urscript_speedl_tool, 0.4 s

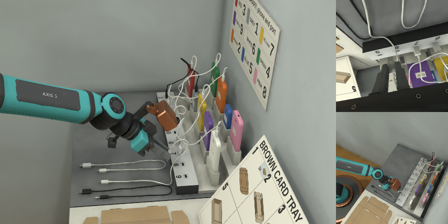R 22 876 1089, 73 68 9, -13 0 99, 15. Base. Camera 976, 2 56 83, 100 -3 0

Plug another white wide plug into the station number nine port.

speedl(in_tool([-0.024, -0.065, 0.082, 0.00, -0.39, -0.01]), a=5)
rq_move(255)
set_base([0.000, 0.000, 0.000])
